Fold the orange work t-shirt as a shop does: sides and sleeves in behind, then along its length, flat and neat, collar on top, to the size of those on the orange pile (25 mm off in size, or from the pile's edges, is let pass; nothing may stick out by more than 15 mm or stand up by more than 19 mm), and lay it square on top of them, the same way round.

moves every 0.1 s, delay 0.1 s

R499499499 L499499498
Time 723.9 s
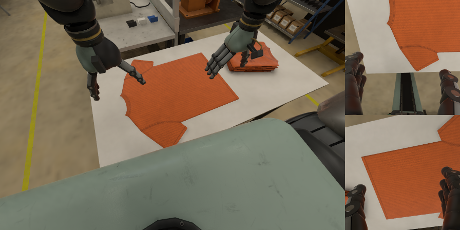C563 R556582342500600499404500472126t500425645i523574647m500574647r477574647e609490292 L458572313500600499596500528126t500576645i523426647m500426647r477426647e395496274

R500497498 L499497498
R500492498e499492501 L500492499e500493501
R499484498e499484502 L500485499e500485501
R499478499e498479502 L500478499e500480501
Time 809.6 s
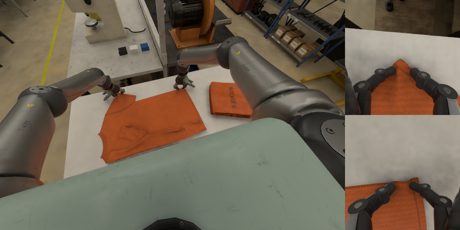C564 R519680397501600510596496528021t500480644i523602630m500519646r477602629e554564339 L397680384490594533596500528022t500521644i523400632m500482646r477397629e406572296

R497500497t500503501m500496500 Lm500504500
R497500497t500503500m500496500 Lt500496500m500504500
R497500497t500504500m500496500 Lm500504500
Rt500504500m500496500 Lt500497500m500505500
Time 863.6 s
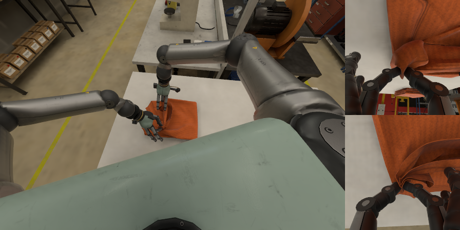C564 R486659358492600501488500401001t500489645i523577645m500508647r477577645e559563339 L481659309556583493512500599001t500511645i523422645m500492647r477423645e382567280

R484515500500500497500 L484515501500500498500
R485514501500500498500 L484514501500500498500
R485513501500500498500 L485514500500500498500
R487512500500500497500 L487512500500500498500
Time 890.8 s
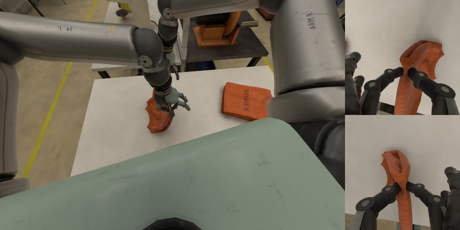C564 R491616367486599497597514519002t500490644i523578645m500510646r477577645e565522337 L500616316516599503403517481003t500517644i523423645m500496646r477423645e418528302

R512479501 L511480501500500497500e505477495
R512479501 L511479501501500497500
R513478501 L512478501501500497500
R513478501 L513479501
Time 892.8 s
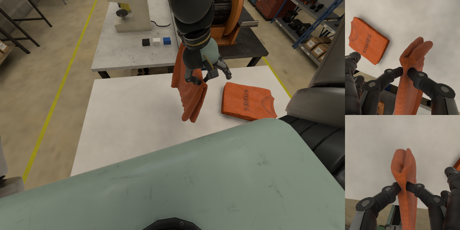C563 R519575373486599497597515519002t500490644i523578645m500510646r477577645e582497321 L528575322533594506407533482003t500517644i523423645m500496646r477423645e433507298

L501497499
hold
hold
hold
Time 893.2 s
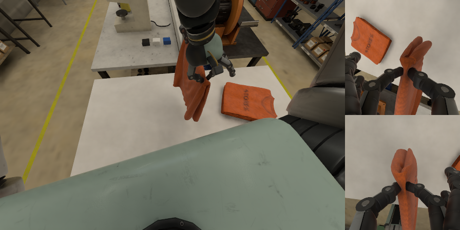C564 R520573374486599497597515519002t500490644i523578645m500510646r477577645e582496320 L530573322533594506408534482003t500517644i523423645m500496646r477423645e434506298

hold
R499499497 Lt500484493
hold
R499498498
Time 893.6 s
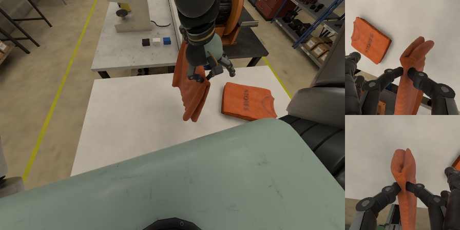C564 R520573373486599497597514519002t500490644i523578645m500510646r477577645e582496320 L530573322533594506408534482003t500517643i523423645m500496646r477423645e434506298

hold
hold
hold
R499499498
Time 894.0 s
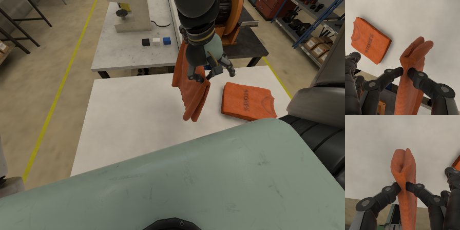C564 R520573373486599497597514519002t500490644i523578645m500510646r477577645e582496320 L530574322533594506408534482003t500517643i523423645m500496646r477423645e434506298

hold
hold
hold
hold
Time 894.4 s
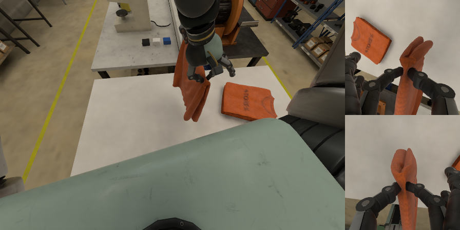C564 R520573373486599497597514519002t500490644i523578645m500510646r477577645e582496320 L530574322533594506408534482003t500517643i523423645m500496646r477423645e434506298

hold
hold
hold
hold
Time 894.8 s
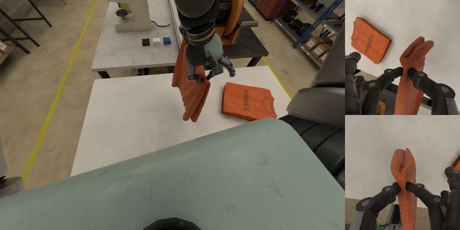C564 R520573373486599497597514519002t500490644i523578645m500510646r477577645e582496320 L530574322533594506408534482003t500517643i523423645m500496646r477423645e434506298

hold
hold
hold
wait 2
B500499500
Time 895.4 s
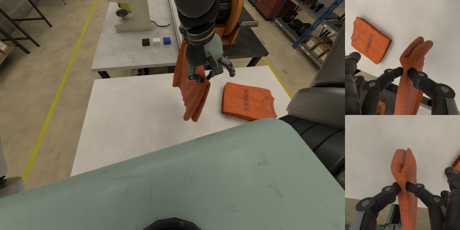C564 R520573373486599497597514519002t500490644i523578645m500510646r477577645e582496320 L530574322533594506408534482003t500517643i523423645m500496646r477423645e434506298

B500496498
B501490495
B502482492
B503474489
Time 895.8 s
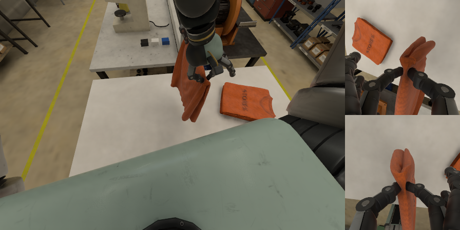C563 R521573373486599497597514519002t500490644i523578645m500510646r477577645e583496320 L530573322533594507408534482003t500517643i523423645m500496646r477423645e435506298

L504500500500500500500 B503467485
B504461482
B504456480
B505450478
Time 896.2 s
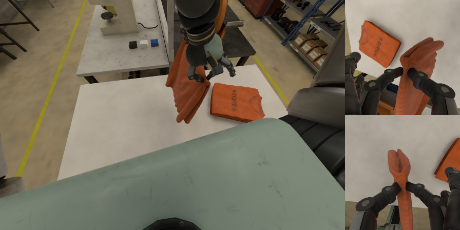C563 R520573373486599497597514519002t500490644i523578645m500510646r477577645e580496319 L530573322534594506408534482003t500517643i523423645m500496646r477423645e432507296

B505446476
B505442474
B505441473
B506438472
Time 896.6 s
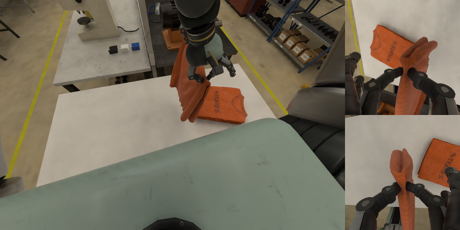C564 R520573373486599497597514519002t500490644i523578645m500510646r477577645e582496319 L530574322533594506408534482003t500517643i523423645m500496646r477423645e435506298

B506437471
B505438472
B505438472
B505440473
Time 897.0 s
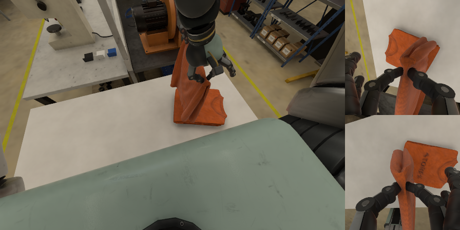C564 R520573373486599497597515519002t500490644i523578645m500510646r477577645e578496319 L530574322533594506408534482003t500517643i523423645m500496646r477423645e430506295

B505443474
B505447476
B505453478
L497499498 B504458480
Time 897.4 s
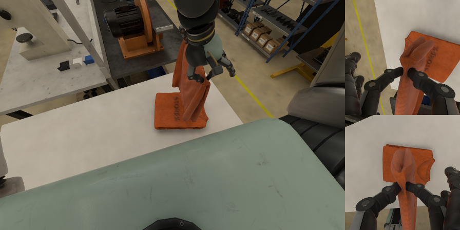C564 R520573373486599497597515519002t500490644i523578645m500510646r477577645e578496319 L529574322533594506408534482003t500517643i523423645m500496646r477423645e430506296

B503463483
B503469487
B503477490
B502484492
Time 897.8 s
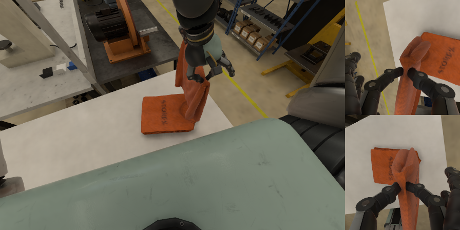C564 R520573373486599497597515519002t500490644i523578645m500510646r477577645e579496319 L529574322533594506408534482003t500517643i523423645m500496646r477423645e431507297

B501492496
hold
hold
hold
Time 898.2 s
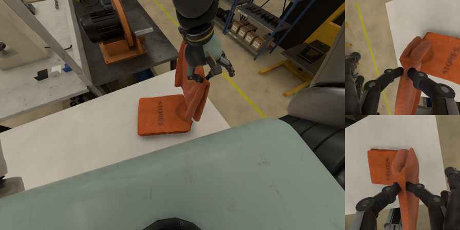C564 R520573373486599497597514519002t500490644i523578645m500510646r477577645e582496320 L529573322533594506408534482003t500517643i523423645m500496646r477423645e433507298

hold
hold
hold
R499499498
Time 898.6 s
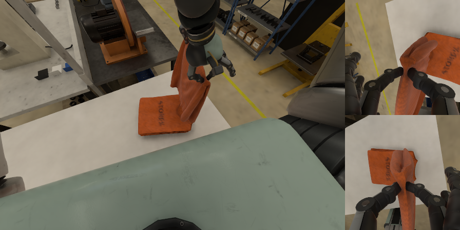C563 R520573373486599497597514519002t500490644i523578645m500510646r477577645e582496320 L530574322533594506408534482003t500517643i523423645m500496646r477423645e434507298

hold
hold
hold
hold
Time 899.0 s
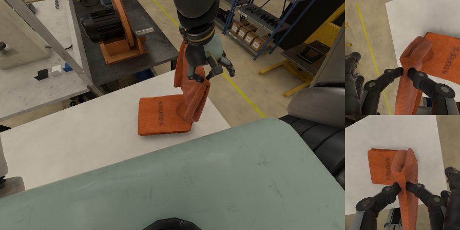C564 R520573373486599497597514519002t500490644i523578645m500510646r477577645e582496320 L530573322533594506408534482003t500517643i523423645m500496646r477423645e434507298

hold
hold
hold
L498499498
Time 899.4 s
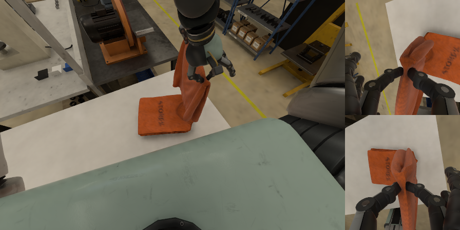C564 R520573373486599497597514519002t500490644i523578645m500510646r477577645e582496320 L530574322533594506408534482003t500517643i523423645m500496646r477423645e434507298

hold
hold
hold
hold
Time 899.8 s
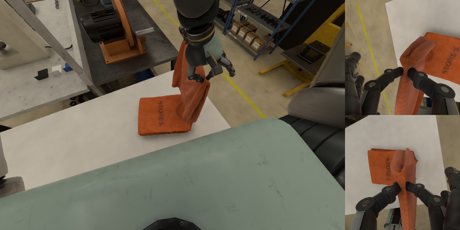C564 R520573373486599497597514519002t500490644i523578645m500510646r477577645e582496320 L530574322533594506408534482003t500517643i523423645m500496646r477423645e434507298

hold
hold
hold
hold
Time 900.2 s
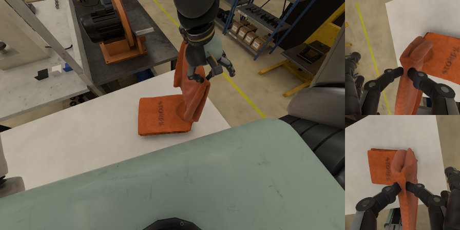C564 R520573373486599497597514519002t500490644i523578645m500510646r477577645e582496320 L530574322533594506408534482003t500517643i523423645m500496646r477423645e434507298

hold
hold
hold
hold
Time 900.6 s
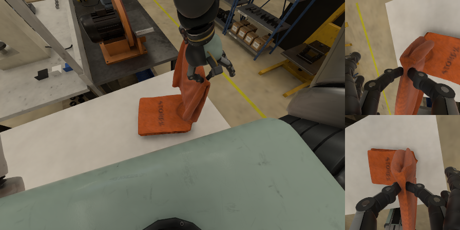C564 R520573373486599497597514519002t500490644i523578645m500510646r477577645e582496320 L530574322533594506408534482003t500517643i523423645m500496646r477423645e434507298

hold
hold
hold
hold
hold
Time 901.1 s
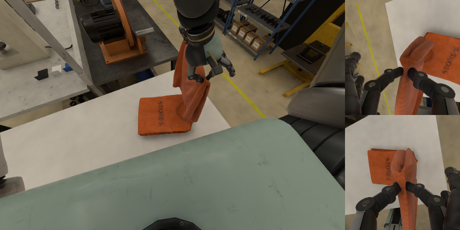C564 R520573373486599497597514519002t500490644i523578645m500510646r477577645e582496320 L530574322533594506408534482003t500517643i523423645m500496646r477423645e434507298

hold
R506499497500501500500 L505499496500501500500
R513499495 L510499494500502499500
R518499494500502500500 L514500493500502499500
R519500494500503500500 L516501493501503499500
R520501494500503500500 L517501493501503499500
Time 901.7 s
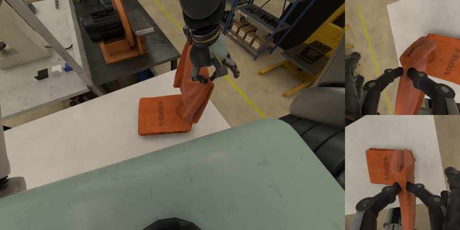C564 R526574372486599497598514517002t500490644i523578645m500510646r477577645e589497318 L534574321534594505408535484003t500517643i523423645m500496646r477423645e439507298

R520501495500503500500 L516501494500503498500
R519501496500503500500 L516502494500503498500
R519502496500503499500 L515503495501503499500
R519504497500503499500 L515504496501503499500
